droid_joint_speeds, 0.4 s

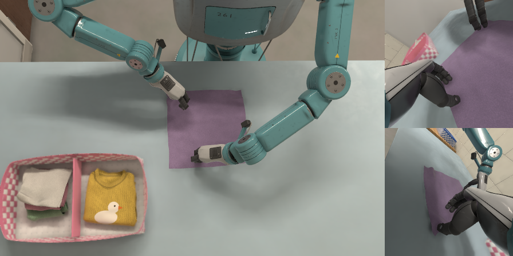R joints 59 77 -84 142 38 -40 30, 342 -190 815, 3 4 -100, 65 76 5, 44, tips 15 17 125, 21 76 126, 4 76 125. L joints 78 4 -83 60 92 -53 -41, 537 -81 795, 0 0 -100, -5 100 0, 44, tips 15 -18 124, 21 -77 125, 5 -76 125. Torso joints 244. Base. Camera 741 -132 2042, -23 0 -97, -1 100 0

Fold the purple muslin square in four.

[0.25, -0.30, -0.08, -0.13, 0.63, -0.10, -0.80, 0.54, 0.000, 0.000, 0.000, 0.000, 0.000, 0.000, 0.000, 0.000, 0.000, 0.00, 0.00, 0.00, 0.00, 0.00, 0.00, 0.00, 0.54, 0.000, 0.000, 0.000, 0.000, 0.000, 0.000, -0.003, -0.002, -0.002, 0.000, 0.000, 0.000, 0.000]
